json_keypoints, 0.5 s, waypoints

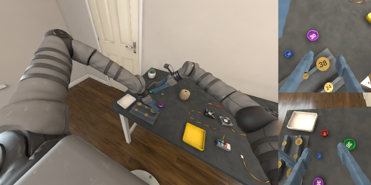R 628 161 141, -7 67 -74, 100 10 0, 60. L 504 124 84, 33 -39 -86, -77 -64 0, 52. Camera 94 37 592, 65 33 -68, 45 -89 0
{"right": {"points": [636.3, 80.6, 230.5, 588.4, 156.8, 141.6, 667.9, 164.6, 141.4]}, "left": {"points": [464.5, 171.2, 187.2, 476.1, 101.3, 83.9, 531.0, 147.5, 83.7]}}

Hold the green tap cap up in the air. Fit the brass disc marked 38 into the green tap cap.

{"right": {"points": [662.4, 130.6, 156.7, 675.8, 238.1, 91.4, 745.9, 199.7, 91.5]}, "left": {"points": [463.9, 171.1, 185.3, 475.7, 101.0, 82.2, 530.7, 147.2, 82.1]}}
